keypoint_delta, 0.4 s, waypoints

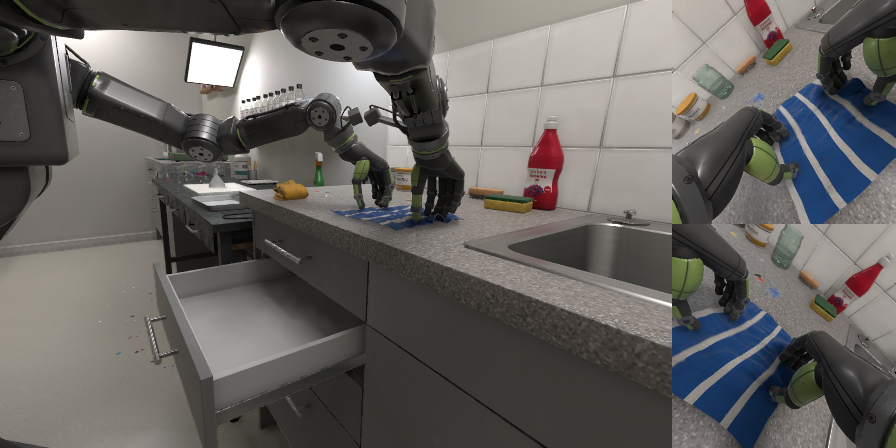R 173 120 641, -6 99 9, 64 -3 76, 42, tips 15 18 124, 21 76 125, 4 75 126, -12 76 122, -28 77 109. L 86 119 750, 6 99 -9, -90 2 -43, 42, tips 15 -18 124, 21 -75 126, 4 -75 126, -13 -76 122, -27 -77 109. Base. Camera 1052, 0 22 97, 100 -2 0

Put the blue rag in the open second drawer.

R500509500502500503497500496t500500500m500500500r500500500l500500500 L498511501506501502498500498t500500500i500499500m500500500r500500499l500500500 B500500500
